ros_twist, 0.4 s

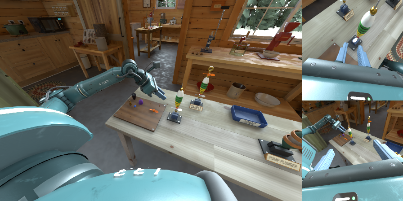R 288 -308 364, 54 79 -28, 83 -56 3, 110. L 486 176 156, 40 -57 -72, -82 -58 0, 28. Base. Head 28 41. Camera 104 39 473, 66 35 -66, 47 -88 0

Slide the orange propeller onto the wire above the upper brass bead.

right_twist: {linear: {x: 0.000, y: 0.000, z: 0.000}, angular: {x: 0.00, y: 0.00, z: 0.00}}
right_gripper: {position: 0.110}
left_twist: {linear: {x: 0.013, y: 0.102, z: -0.152}, angular: {x: -0.01, y: 0.01, z: -0.41}}
left_gripper: {position: 0.028}
cmd_vel: {linear: {x: 0.000, y: 0.000}, angular: {z: 0.000}}
head: {pan: 0.00, tilt: 0.00}
